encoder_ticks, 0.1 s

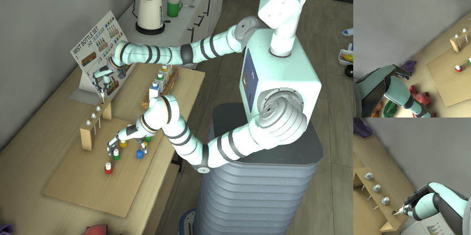R joints 43 32 -24 86 52 -96 67, 593 -226 992, 0 0 -100, 99 -12 0, 3, tips 13 30 104, 21 45 106, 5 47 105. L joints 39 -10 17 125 61 -165 62, 455 214 1103, 0 0 -100, -100 0 0, 81, tips 13 10 103, 18 -89 104, 3 -89 105. Torso joints 345. Base. Camera 390 990 1926, -7 -75 -66, -100 2 7
2538,2407,1775,3030,2643,954,2805,3,13,30,104,21,45,106,5,47,105,2486,1930,2236,3472,2738,165,2749,81,13,10,103,18,-89,104,3,-89,105,345,0,0,2048

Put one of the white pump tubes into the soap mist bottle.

2578,2418,1811,3063,2718,841,2841,0,14,42,100,19,38,103,5,42,102,2486,1930,2235,3472,2738,166,2749,81,13,10,103,18,-89,104,3,-89,105,345,0,0,2048
